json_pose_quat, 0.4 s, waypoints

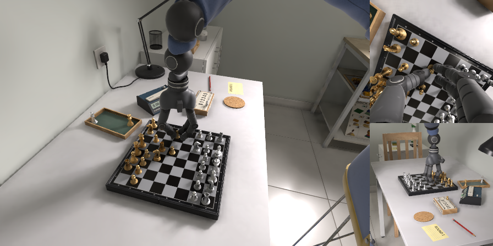R 649 -173 55, 0 -1 -100, -87 -50 1, 7, tips 0 -13 176, 15 13 178, -15 19 178. Camera 442 338 532, 26 -74 -62, -93 -36 4
{"arm": {"position": [0.649, -0.173, 0.055], "rotation": [0.003, 0.866, -0.500, 0.000], "gripper": 0.007, "thumb": [0.000, -0.013, 0.176], "index": [0.015, 0.013, 0.178], "middle": [-0.015, 0.019, 0.178]}}

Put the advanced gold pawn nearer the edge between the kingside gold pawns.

{"arm": {"position": [0.697, -0.171, 0.074], "rotation": [0.003, 0.864, -0.503, -0.001], "gripper": 0.004, "thumb": [0.000, -0.012, 0.176], "index": [0.015, 0.010, 0.178]}}
